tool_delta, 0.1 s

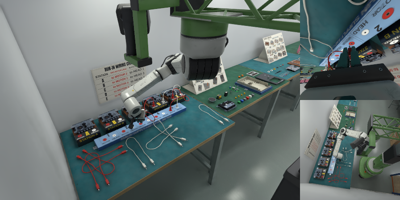R -105 724 903, 8 85 51, -99 -1 17, 12. Base. Camera 812, -3 53 85, 100 5 0

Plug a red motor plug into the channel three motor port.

R492507517501489501488 B500500500
